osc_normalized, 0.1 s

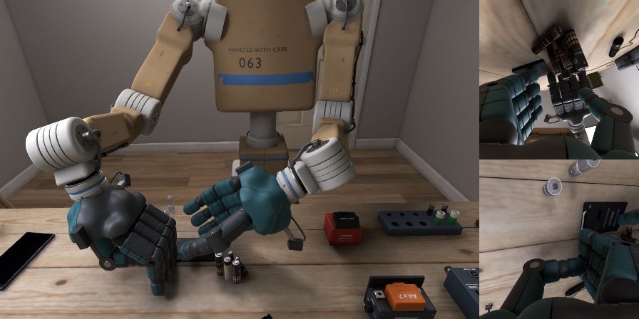R 665 -275 17, 9 28 -96, 1 96 28, 0, tips 0 30 144, 43 51 184, 14 51 184, -14 51 184, -43 51 184. L 633 -156 76, 10 -86 -49, 95 -7 30, 78, tips 0 54 180, 43 -50 183, 14 -50 183, -14 -50 183, -43 -50 183. Camera 1053 -69 461, -88 -2 -48, -1 100 -3

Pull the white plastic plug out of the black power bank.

[0.000, 0.000, 0.000, 0.000, 0.000, 0.000, 1.00, 0.000, 0.000, 0.000, 0.000, 0.015, -0.004, 0.000, 0.015, -0.004, 0.000, 0.015, -0.004, 0.000, 0.015, -0.004, 0.000, 0.000, 0.000, 0.000, 0.000, 0.000, -0.04, 0.000, 0.000, 0.000, 0.000, 0.000, 0.000, 0.000, 0.000, 0.000, 0.000, 0.000, 0.000, 0.000, 0.000, 0.000]
